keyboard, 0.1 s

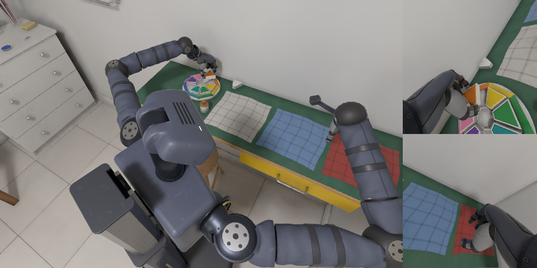R 434 646 466, 0 100 -1, 74 0 67, 25, tips 15 19 125, 15 75 126, 7 44 74, -10 40 66, -21 39 60. L 6 737 942, 3 100 1, -87 3 -49, 28, tips 15 -16 124, 15 -74 125, 6 -45 63, -10 -42 56, -22 -42 51. Base. Camera 1643, -4 80 60, 100 5 0

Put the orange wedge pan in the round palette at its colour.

L> d2 f6 e4 x15
